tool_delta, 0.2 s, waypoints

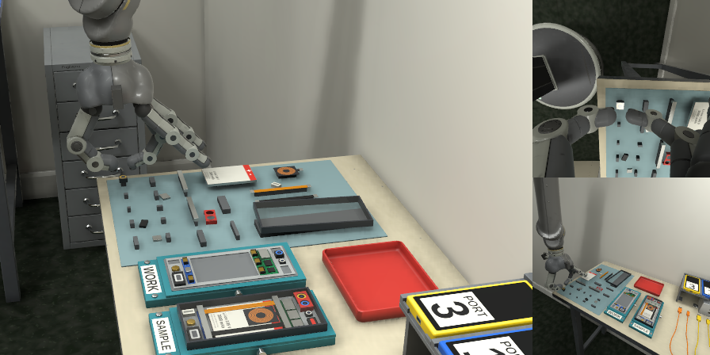R -215 557 1182, 4 100 0, 97 -4 23, 12, tips 0 -19 157, 30 124 157, 0 16 160, -30 122 159. Base. Camera 590, 1 44 90, 100 -1 0

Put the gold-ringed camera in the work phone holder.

R502500505500500500501t500500500i500500500m500500500r500503497 B500500500
